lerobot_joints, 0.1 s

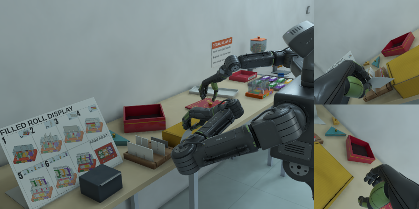R joints 112 55 -108 104 72 -57 50, 560 -243 176, 8 2 -100, 99 11 8, 40, tips 15 19 124, 21 75 126, 4 74 125, -12 75 122, -28 77 110. L joints 64 30 -72 137 5 -112 78, 453 90 160, 49 5 -87, -86 -10 -50, 0, tips 15 -42 124, 22 -56 123, 4 -57 122, -12 -58 120, -27 -63 110. Torso joints 369. Base. Camera -253 1196 740, 59 -74 -34, -79 -61 -5
{"right_j1.pos": 111.5, "right_j2.pos": 55.4, "right_j3.pos": -107.9, "right_j4.pos": 103.8, "right_j5.pos": 71.5, "right_j6.pos": -56.7, "right_j7.pos": 49.8, "right_grip.pos": 42, "right_thumb_x.pos": 15.1, "right_thumb_y.pos": 19.1, "right_thumb_z.pos": 124.5, "right_index_x.pos": 20.8, "right_index_y.pos": 74.5, "right_index_z.pos": 125.7, "right_middle_x.pos": 3.9, "right_middle_y.pos": 74.3, "right_middle_z.pos": 125.3, "right_ring_x.pos": -12.3, "right_ring_y.pos": 74.9, "right_ring_z.pos": 121.6, "right_little_x.pos": -28.0, "right_little_y.pos": 76.7, "right_little_z.pos": 109.5, "left_j1.pos": 63.6, "left_j2.pos": 30.4, "left_j3.pos": -71.6, "left_j4.pos": 137.1, "left_j5.pos": 5.0, "left_j6.pos": -112.5, "left_j7.pos": 78.2, "left_grip.pos": 0, "left_thumb_x.pos": 14.9, "left_thumb_y.pos": -41.8, "left_thumb_z.pos": 123.7, "left_index_x.pos": 21.7, "left_index_y.pos": -55.8, "left_index_z.pos": 123.0, "left_middle_x.pos": 4.0, "left_middle_y.pos": -57.2, "left_middle_z.pos": 122.4, "left_ring_x.pos": -11.7, "left_ring_y.pos": -58.3, "left_ring_z.pos": 120.0, "left_little_x.pos": -27.2, "left_little_y.pos": -62.7, "left_little_z.pos": 109.6, "t1.pos": 369.2, "forward.pos": 0.0, "left.pos": 0.0, "turn_left.pos": 0.0}

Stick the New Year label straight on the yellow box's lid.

{"right_j1.pos": 111.5, "right_j2.pos": 55.3, "right_j3.pos": -107.9, "right_j4.pos": 103.7, "right_j5.pos": 71.5, "right_j6.pos": -56.8, "right_j7.pos": 49.7, "right_grip.pos": 42, "right_thumb_x.pos": 14.7, "right_thumb_y.pos": 18.8, "right_thumb_z.pos": 124.3, "right_index_x.pos": 20.8, "right_index_y.pos": 74.6, "right_index_z.pos": 125.7, "right_middle_x.pos": 3.9, "right_middle_y.pos": 74.4, "right_middle_z.pos": 125.2, "right_ring_x.pos": -12.3, "right_ring_y.pos": 74.9, "right_ring_z.pos": 121.6, "right_little_x.pos": -28.0, "right_little_y.pos": 76.8, "right_little_z.pos": 109.5, "left_j1.pos": 63.6, "left_j2.pos": 30.3, "left_j3.pos": -71.6, "left_j4.pos": 137.1, "left_j5.pos": 5.0, "left_j6.pos": -112.5, "left_j7.pos": 78.2, "left_grip.pos": 0, "left_thumb_x.pos": 14.6, "left_thumb_y.pos": -41.5, "left_thumb_z.pos": 123.6, "left_index_x.pos": 21.6, "left_index_y.pos": -55.5, "left_index_z.pos": 123.0, "left_middle_x.pos": 4.0, "left_middle_y.pos": -56.6, "left_middle_z.pos": 123.1, "left_ring_x.pos": -11.6, "left_ring_y.pos": -58.4, "left_ring_z.pos": 119.9, "left_little_x.pos": -27.2, "left_little_y.pos": -62.8, "left_little_z.pos": 109.6, "t1.pos": 369.1, "forward.pos": 0.0, "left.pos": 0.0, "turn_left.pos": 0.0}
